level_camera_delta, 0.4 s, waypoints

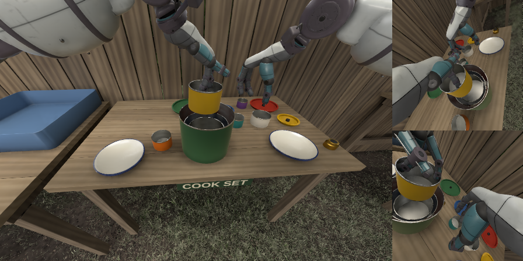R 203 201 468, 0 100 0, -49 0 87, 66, tips 15 -4 152, 30 96 155, 6 68 154. L 1 160 388, -7 99 -7, -65 -10 -75, 0, tips 73 -128 91, 29 -68 152, 3 -155 149. Base. Head -4 39. Camera 436, 0 63 77, 100 0 0

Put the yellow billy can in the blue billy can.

R500500500t500500500i500500500m500501500 L502507495501499498500t500500500i500504498m504494497
